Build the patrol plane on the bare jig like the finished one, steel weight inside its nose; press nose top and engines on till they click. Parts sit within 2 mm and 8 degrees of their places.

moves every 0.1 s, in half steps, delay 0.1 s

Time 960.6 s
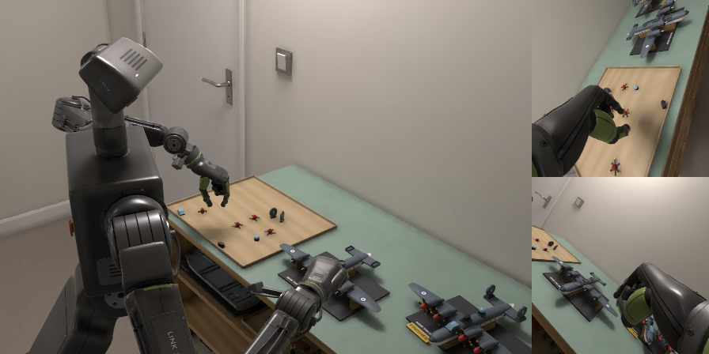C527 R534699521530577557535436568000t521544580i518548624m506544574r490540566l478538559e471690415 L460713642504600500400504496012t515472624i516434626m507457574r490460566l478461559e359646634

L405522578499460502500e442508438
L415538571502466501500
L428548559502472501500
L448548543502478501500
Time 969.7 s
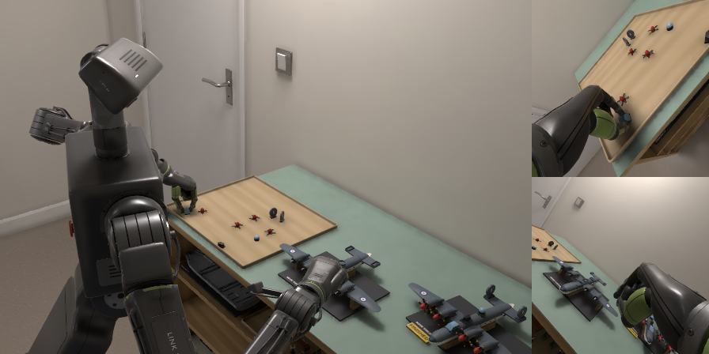C527 R534699521530577557535436568000t521544580i518548624m506544574r490540566l478538559e471690415 L439733666504600501405505468003t515466625i516440626m507456569r490460561l479460555e354650629

hold
L501496498
L501488498m500500497r500499498l500499498
L503472499
L506456496
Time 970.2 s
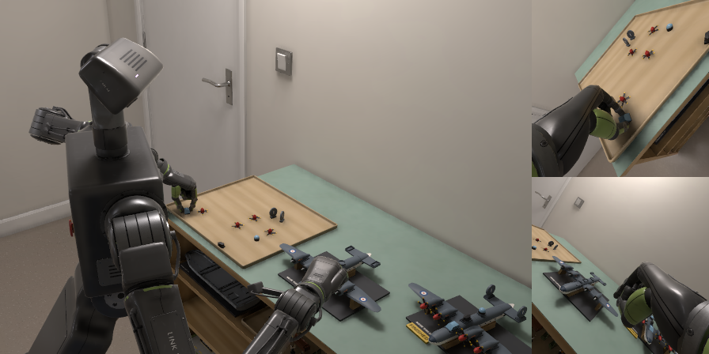C527 R534699521530577557535436568000t521544580i518548624m506544574r490540566l478538559e471690415 L439731665504600501405504468003t515466625i516440626m507456565r491459558l479459552e354649628

L517444487500504500500m500499498r499499498l500499499
L535436474500510500500e498492499
L556440457499518502500e510498512
L577454441500526500500t502490497i501510497r500498499
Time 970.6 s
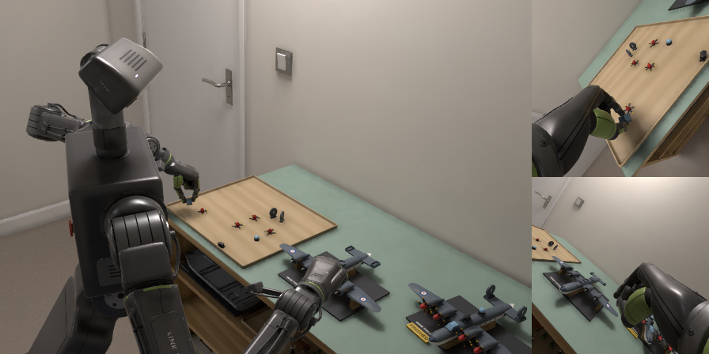C527 R534699521530577557535436568000t521544580i518548624m506544574r490540566l478538559e471690415 L442721663504600501404505472003t515466625i516440626m507455563r490458556l478458551e353647628

L590470428500530500500
L595486420498532499500
L597494414498532499500e577492562
L596498412500534500500e594494562
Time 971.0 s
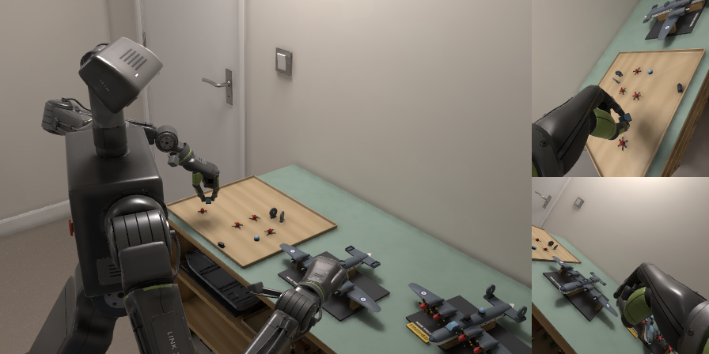C527 R534699521530577557536436568000t521544580i518548624m506544574r490540566l478538559e471690415 L463714646504600500400504495003t516466625i516440626m507455563r490457556l478458551e367645640

L592498410500534500500
L593498408500534500500
L589500407500532500500
L590498405500532500500
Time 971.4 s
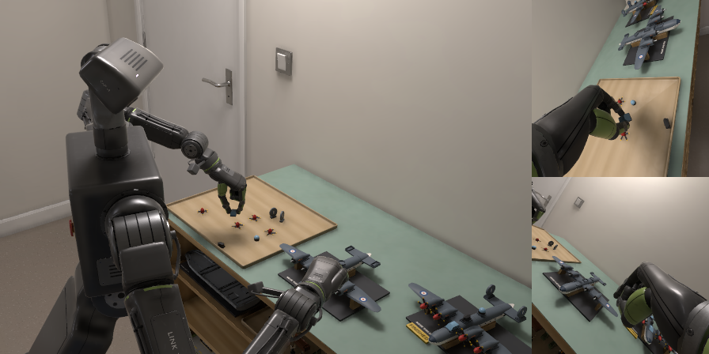C527 R535699521530577557535436568000t521544580i518548624m506544574r490540566l478538559e471690415 L480715629503600499402503517003t516466625i516440626m507455563r490457556l478458551e385642650

L589496401498532499500
L588496398498534499500
L584496397500534500500
L583498396500534500500
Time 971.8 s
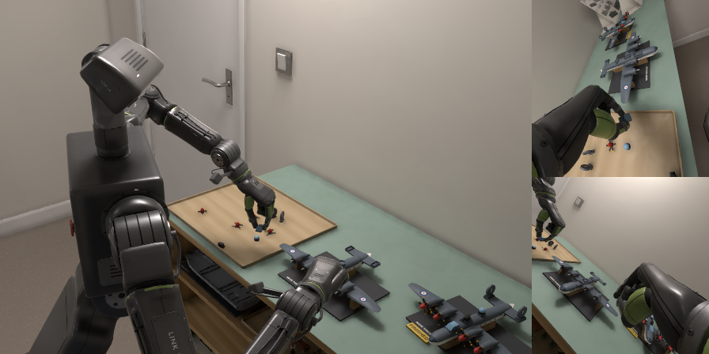C527 R535700521530577557536436568000t521544580i518548624m506544574r490540566l478538559e471690415 L502715605502600498410503544003t516466625i516440626m507455563r490457556l478458551e423638654

L583498394501532498500
L582496392501532498500
L578496392501532498500e626500440
L574496397499530497500e611500436
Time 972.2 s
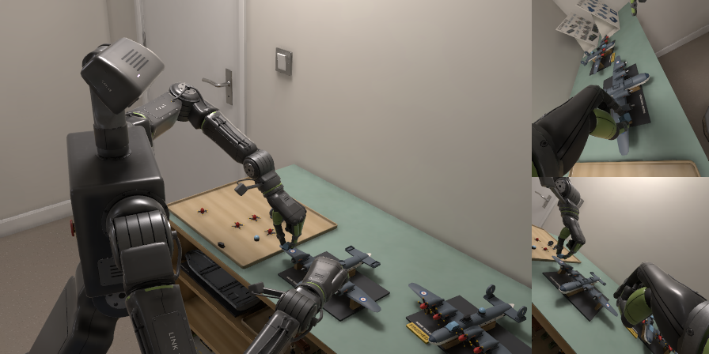C527 R535700521529577557536436568000t521544580i518548624m506544574r490540566l478538559e471690415 L519715582501600498423502564003t516466625i516440626m507455563r490457556l478458551e451638644

L562498412498526499500
L546502432500520500500
L526508456501512498500
L511514481499506497500
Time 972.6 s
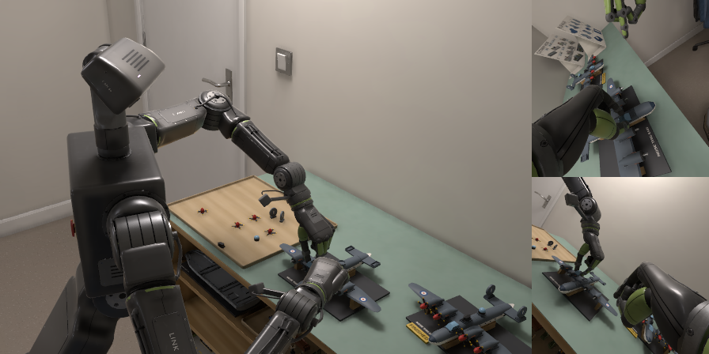C527 R535700520529577557536436568000t521544580i518548624m506544574r490540566l478538559e471690415 L532715564500600498436502577003t516466625i516440626m507455563r490457556l478458551e466641633

L501516496
L497512501
L497506501
hold
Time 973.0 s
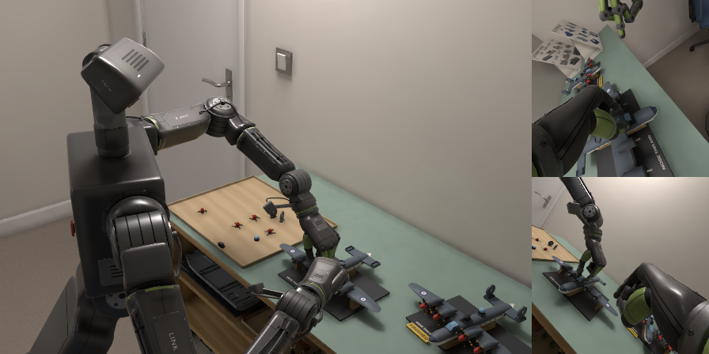C527 R535699520529577557536436568000t521544580i518548624m506544574r490540566l478538559e471690415 L533718562501600497437503578003t516466625i516440626m507455563r490457556l478458551e467643632

hold
Lt500490497
hold
hold
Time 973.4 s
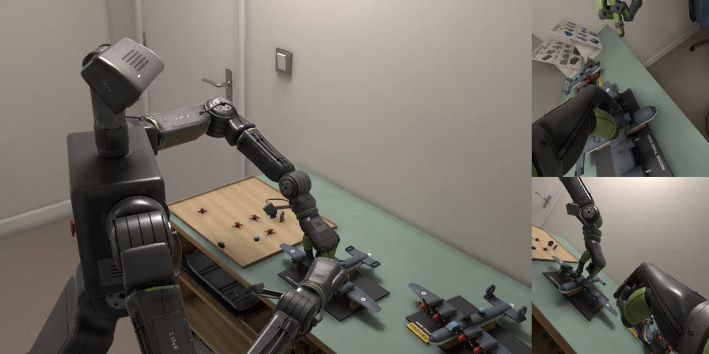C527 R535700520529577557536436568000t521544580i518548624m506544574r490540566l478538559e471690415 L533719562501600497437503578003t515466625i516440626m507455563r490457556l478458551e467643632

hold
L495498502
L493498502
hold
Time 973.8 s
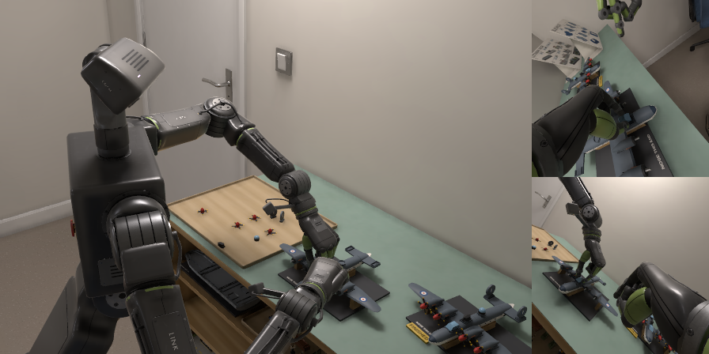C527 R535700520529577557536436568000t521544580i518548624m506544574r490540566l478538559e471690415 L532719563501600497437503578003t515466625i516440626m507455563r490457556l478458551e466643632

hold
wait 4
L497502501499500497500
L497506501497502497500
L497506501
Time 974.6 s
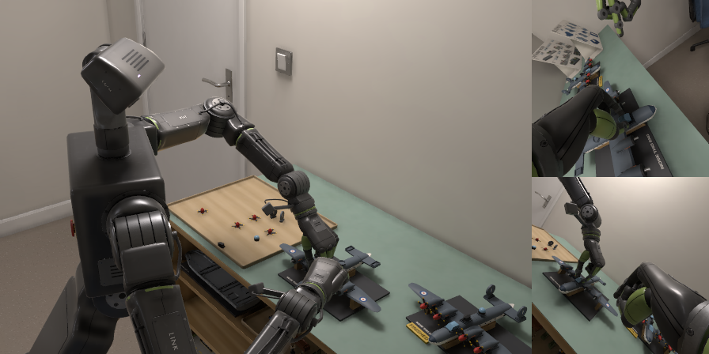C527 R535700520529577557536436568000t521544580i518548624m506544574r490540566l478538559e471690415 L532719563502600496438505578003t515466625i516440626m507455563r490457556l478458551e466644633

L497504501
L497504501
L497506501
hold
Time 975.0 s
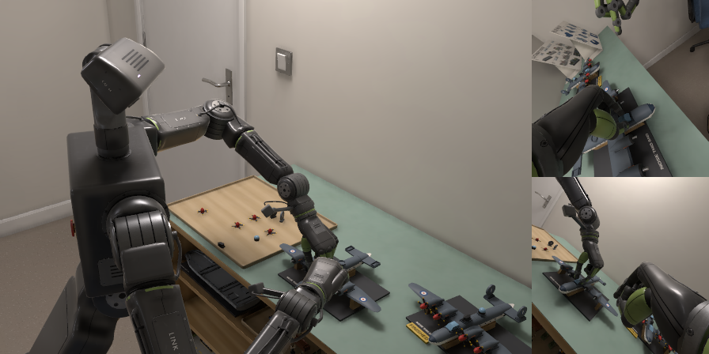C527 R535700520529577557536436568000t521544580i518548624m506544574r490540566l478538559e471690415 L532721563503600495438505578003t515466625i516440626m507455563r490457556l478458551e466645633

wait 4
Lt501495499i501505499
Lt500499500i500501500
Lt500502500i500498500
Lt500504500i499496500
Lt500507499i499493499m500500502r500501502l500501501
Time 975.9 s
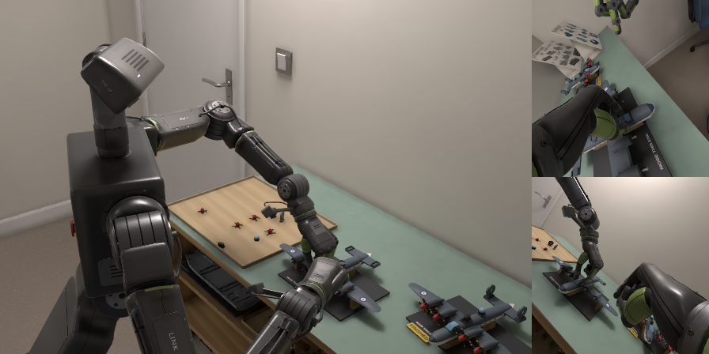C527 R535700520529577557536436568000t521544580i518548624m506544574r490540566l478538559e471690415 L532721563503600495438505578006t515467625i516438626m507455563r490457556l478458551e466645633

Li499495499m500500504r500504503l501502505
Lt500503500i500498500m500501504r500501505l500501503
Li500501500m499501507r500501503l501502504
Lm499500504r500499505l501502503
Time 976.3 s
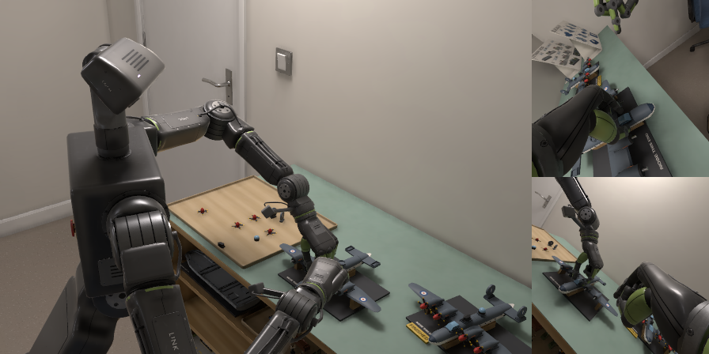C527 R535700520529577557536436568000t521544580i518548624m506544574r490540566l478538559e471690415 L532721563502600495438505578014t515473625i515433626m507456568r490459560l478460555e466645633

Lm500499504
L498494499m500500502r500499503l500500502
L498488499m500500502r500500502
L495480502m500500502l500500501
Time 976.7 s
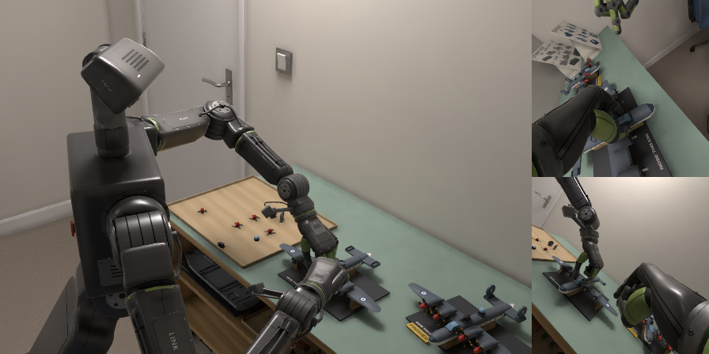C527 R535700520529577557536436568000t521544580i518548624m506544574r490540566l478538559e471690415 L532721563502600495438505578013t515473625i515433625m506456572r490459564l479461558e466645633

L489470507500504500500m500500502l500500501
L476470519500510500500r500501501l500500501e481486518
L457478536500520500500
L433488554500532500500
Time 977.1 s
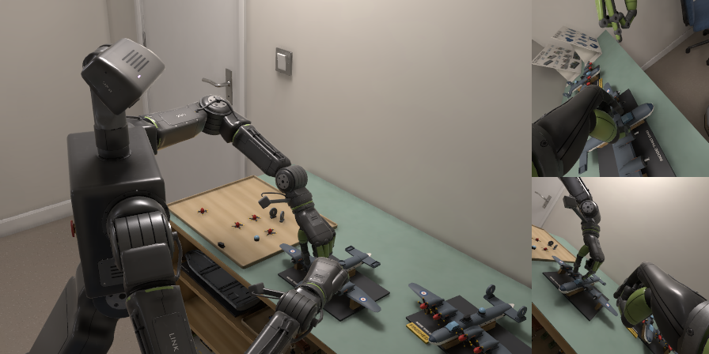C527 R535700520529577557536436568000t521544580i518548624m506544574r490540566l478538559e471690415 L528715567502600496444505583013t515473625i515434625m506456574r490460566l478461559e461643637

L413494570502544501500
L400498583502550501500
L394500587499552502500e415510541
L391500588499554502500e417502534
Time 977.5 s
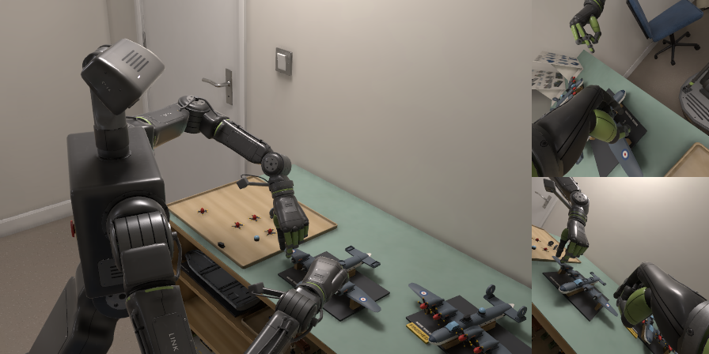C527 R535699521529577557535436568000t521544580i518548624m506544574r490540566l478538559e471690415 L508714584501600496475504597013t515473625i515434625m506456574r490460566l478461559e443646648

L391500588502556501500e422498527
L391504588502556501500e424500521
L391510588501554503500e433496516
L398520582503552503500
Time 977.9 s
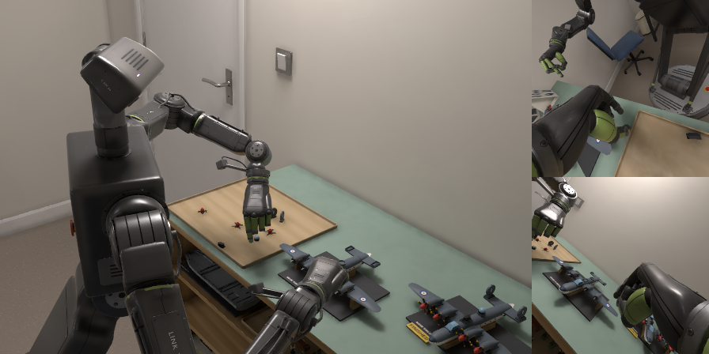C527 R535700521529577557536436568000t521544580i518548624m506544574r490540566l478538559e471690415 L485715603500600496515504599013t515473625i515434625m506456574r490460566l478461559e426646653

L409532573504546501500
L428538557502536501500
L451540540501524503500
L472534524501514503500
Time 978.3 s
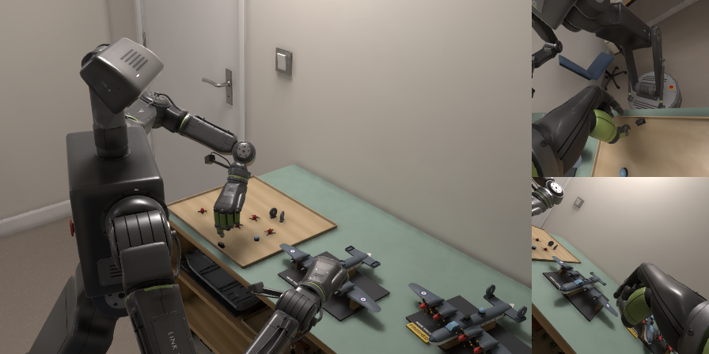C527 R535699521530577557535436568000t521544580i518548624m506544574r490540566l478538559e471690415 L471722615500600497540503592013t515473625i515434625m506456574r490460566l478461559e418646654

L486522508
L496510501502502501500
hold
hold
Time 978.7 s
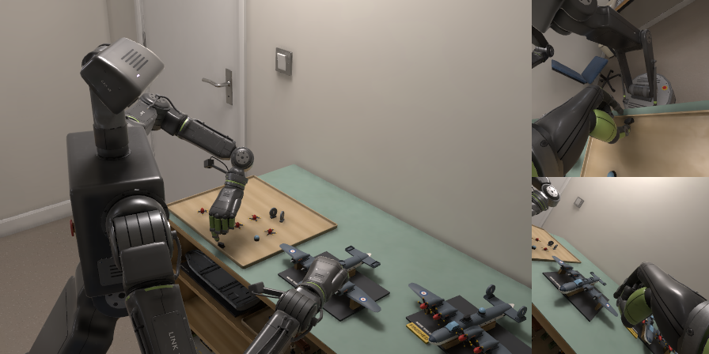C527 R535699521529577557536436568000t521544580i518548624m506544574r490540566l478538559e471690415 L469726617499600498544503590013t515473625i515434625m506456574r490460566l478461559e418648654

hold
hold
hold
L501498496
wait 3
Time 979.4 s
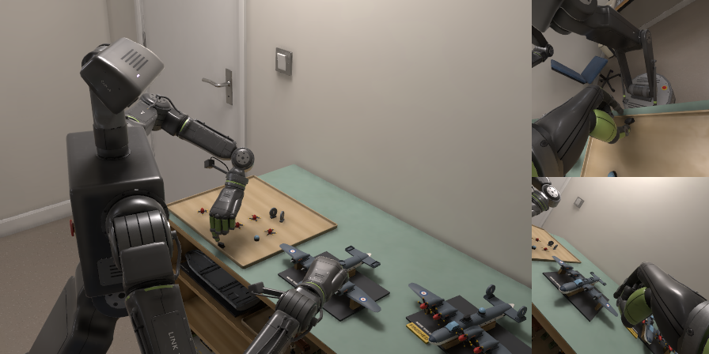C527 R535699521529577557536436568000t521544580i518548624m506544574r490540566l478538559e471690415 L469726616499600498544503590013t515473625i515434625m506456574r490460566l478461559e419648654

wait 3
L499502497
L501508496
L501514496
L499516497
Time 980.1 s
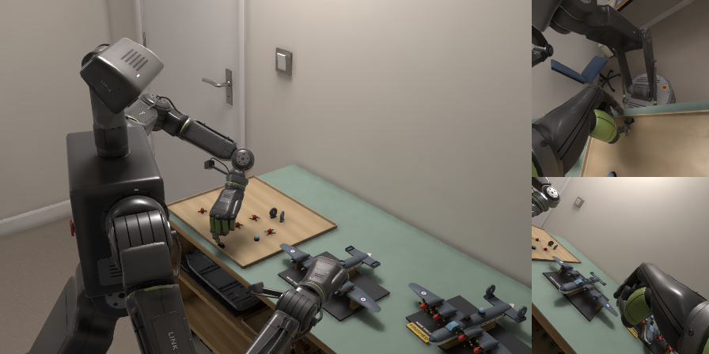C527 R535699521529577557536436568000t521544580i518548624m506544574r490540566l478538559e471690415 L469728616499600498544503590013t515473625i515434625m506456574r490460566l478461559e420649653

L498514499
L498510499498500499500
hold
L499498497500500500500
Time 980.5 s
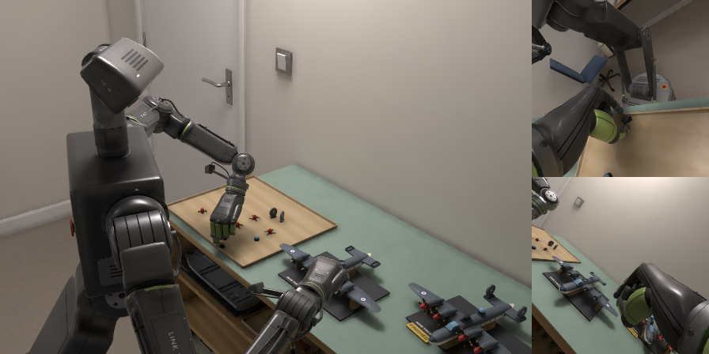C527 R535699521529577557536436568000t521544580i518548624m506544574r490540566l478538559e471690415 L469731616499600497544503590013t515473625i515434625m506456574r490460566l478461559e420650653

hold
hold
Lt500494500i500505500
hold
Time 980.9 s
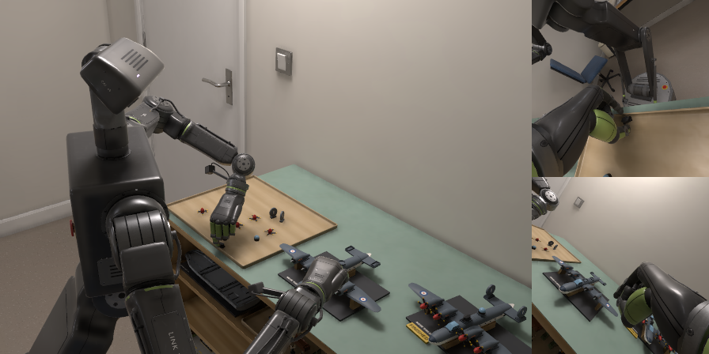C527 R535699521529577557536436568000t521544580i518548624m506544574r490540566l478538559e471690415 L469731616499600497544503590012t515472625i515435625m506456574r490460566l478461559e420650653

Lt500494500i500505500
Lt500494500i501505500
Lt500494500i501505500
Lt500494500i501505500
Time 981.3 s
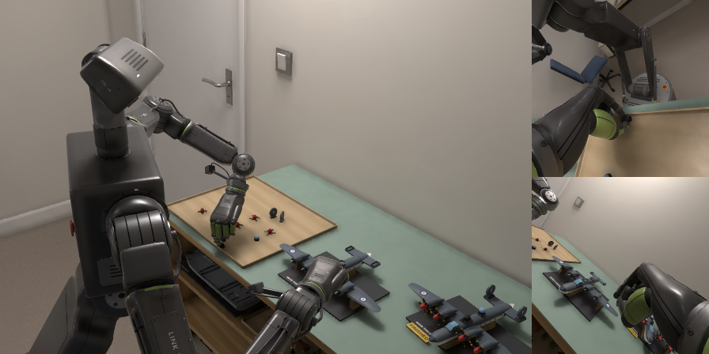C527 R535699521529577557536436568000t521544580i518548624m506544574r490540566l478538559e471690415 L469731616499600497544503590000t515464625i516441626m506456574r490460566l478461559e420650653

Lt500494499i500505500
Lt500495499i500505500
Lt500497499i500502499
Lt500494498i501505498m500500499r500500499l501499499
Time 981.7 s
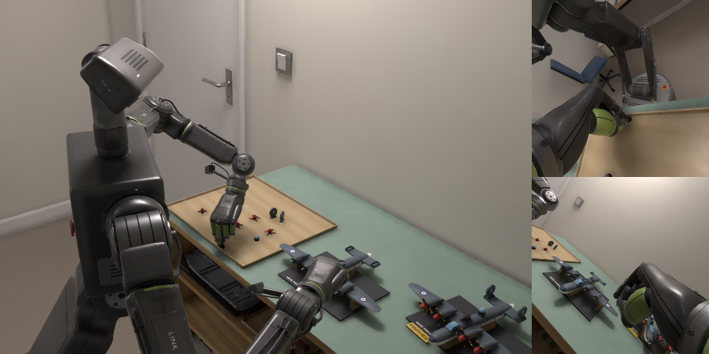C527 R535699521529577557536436568000t521544580i518548624m506544574r490540566l478538559e471690415 L469731616499600497544503590000t515459624i516445626m506456574r490460566l478461559e420650653

L498500499i501505498m500500497r500500497l501499498
Ll501500497
Lm500500497r500500497l500500498
Lm500500497l500500498
Lr500499498
